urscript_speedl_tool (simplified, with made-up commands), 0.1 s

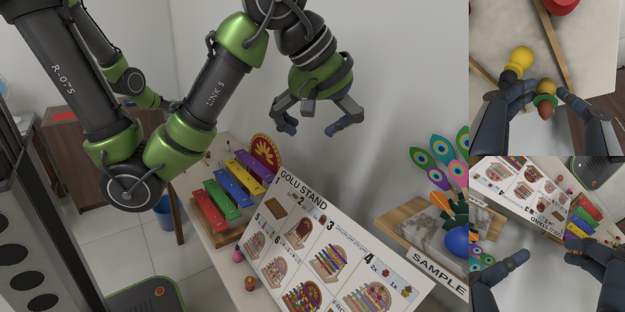R 138 194 411, 11 94 32, -94 0 33, 46, tips 0 -32 129, 12 31 130, -12 31 130. L -328 638 1207, 0 96 26, -100 -1 2, 29, tips 0 23 145, 12 -23 147, -12 -23 147. Base. Camera 666, 0 51 86, 100 1 0

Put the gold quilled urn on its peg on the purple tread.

right: speedl(in_tool([0.000, 0.000, 0.000, 0.00, 0.00, 0.00]), a=5)
right: rq_move(160)
right: set_thumb([0.000, 0.000, 0.000])
right: set_index([0.000, 0.000, 0.000])
right: set_middle([0.000, 0.000, 0.000])
left: speedl(in_tool([0.000, 0.000, 0.000, 0.00, 0.00, 0.00]), a=5)
left: rq_move(234)
left: set_thumb([0.000, 0.000, 0.000])
left: set_index([0.000, 0.019, 0.000])
left: set_middle([0.000, 0.015, 0.000])
set_base([0.000, 0.000, 0.00])
